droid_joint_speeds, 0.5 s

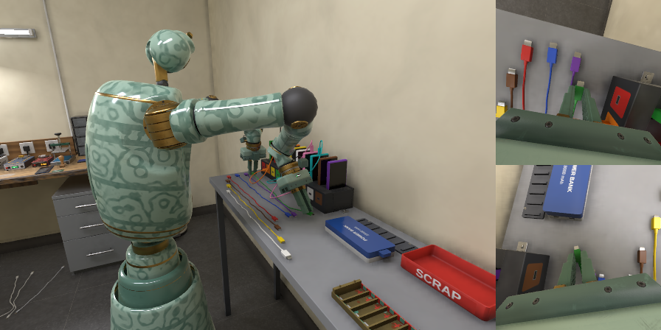R joints 112 32 -126 113 -142 106 -59, 481 -260 32, 17 -51 -85, -95 -33 1, 11. L joints 107 38 -114 107 -125 95 -50, 484 214 29, 0 19 -98, 100 -1 0, 15. Torso joints 248. Base. Camera 35 -956 406, 33 91 -26, 93 -35 -4

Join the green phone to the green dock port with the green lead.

[0.16, 0.18, 0.06, 0.77, 0.01, 0.22, 0.41, 1.00, 0.14, 0.15, -0.02, 0.77, -0.13, 0.17, 0.35, 1.00, 0.000, 0.000, 0.000, 0.000]
